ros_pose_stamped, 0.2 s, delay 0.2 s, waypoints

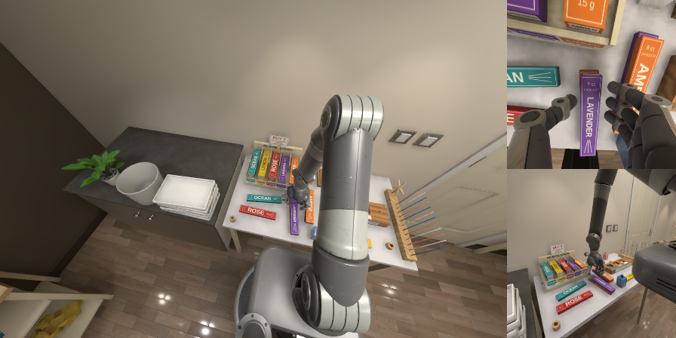R 490 40 68, 5 -7 -100, 11 -99 7, 51, tips 0 -38 176, 30 36 178, 0 36 178, -30 37 178. Base. Camera 13 174 950, 59 14 -80, 22 -97 0
pose: {position: {x: 0.4902, y: 0.0398, z: 0.0677}, orientation: {x: 0.998, y: 0.055, z: 0.022, w: 0.035}}
gripper: {position: 0.0511}
thumb: {thumb_x: 0.0000, thumb_y: -0.0382, thumb_z: 0.1759}
index: {index_x: 0.0303, index_y: 0.0364, index_z: 0.1779}
middle: {middle_x: 0.0000, middle_y: 0.0362, middle_z: 0.1782}
ring: {ring_x: -0.0303, ring_y: 0.0367, ring_z: 0.1784}
base: {forward: 0.0000, left: 0.0000, turn_left: 0.000}

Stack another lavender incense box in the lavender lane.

pose: {position: {x: 0.4902, y: 0.0398, z: 0.0457}, orientation: {x: 0.998, y: 0.055, z: 0.023, w: 0.035}}
gripper: {position: 0.0415}
thumb: {thumb_x: 0.0000, thumb_y: -0.0332, thumb_z: 0.1759}
index: {index_x: 0.0303, index_y: 0.0314, index_z: 0.1779}
middle: {middle_x: 0.0000, middle_y: 0.0312, middle_z: 0.1782}
ring: {ring_x: -0.0303, ring_y: 0.0317, ring_z: 0.1784}
